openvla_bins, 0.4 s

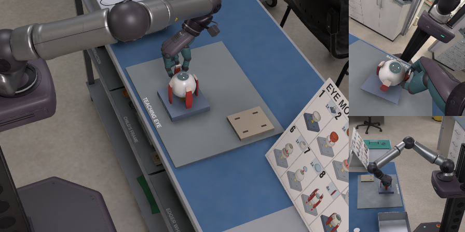R 9 -128 1724, 6 79 61, -93 26 -25, 7, tips 15 31 124, 15 62 126, 6 45 63, -10 42 56, -22 42 51. Base. Camera 1295, -1 -66 -75

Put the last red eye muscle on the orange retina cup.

129 130 130 128 128 128 0 128 128 128 128 128 128 128 128 128 128 128 128 128 128 128 128 128 128
